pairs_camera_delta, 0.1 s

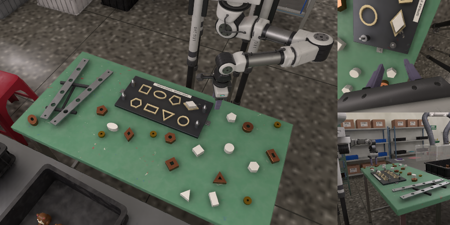R 206 -50 1170, 0 58 81, -3 -81 58, 55. Base. Camera 1023, 0 -58 -81

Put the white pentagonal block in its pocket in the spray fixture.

position x=+51 y=+19 z=+0 rotation rx=+0.0 ry=+1.8 rz=+2.7 | base forward=+0 left=+0 turn_left=+0.0
